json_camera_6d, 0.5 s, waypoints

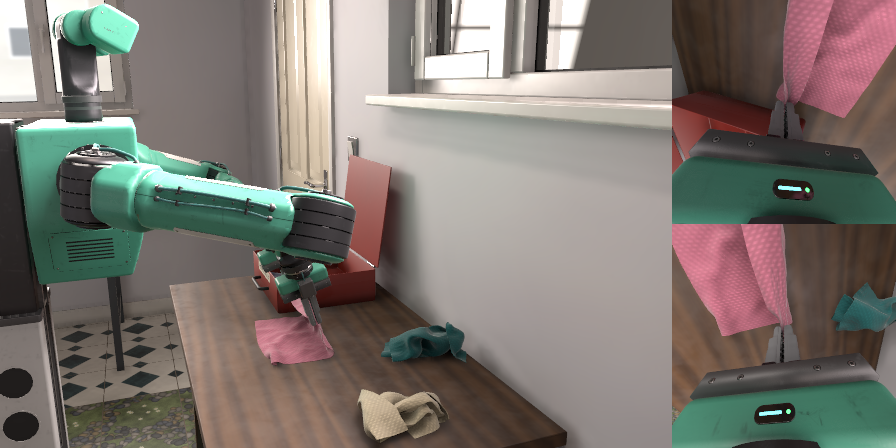R -48 213 1355, 27 89 37, 91 -35 20, 3. L -112 167 1582, 33 91 27, -90 38 -19, 3. Base. Camera 618, -2 -97 -23
{"right": {"position": [-0.048, 0.213, 1.355], "rotation": [-0.304, -0.284, 0.909, 0.915, -0.354, 0.195], "gripper": 0.003}, "left": {"position": [-0.112, 0.167, 1.582], "rotation": [0.278, 0.183, -0.943, -0.903, 0.384, -0.192], "gripper": 0.003}, "base": [0.000, 0.000, 0.000]}

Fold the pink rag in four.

{"right": {"position": [-0.089, 0.242, 1.356], "rotation": [-0.284, -0.273, 0.919, 0.834, -0.543, 0.096], "gripper": 0.003}, "left": {"position": [-0.145, 0.196, 1.583], "rotation": [0.266, 0.235, -0.935, -0.825, 0.557, -0.094], "gripper": 0.003}, "base": [0.000, 0.000, 0.000]}
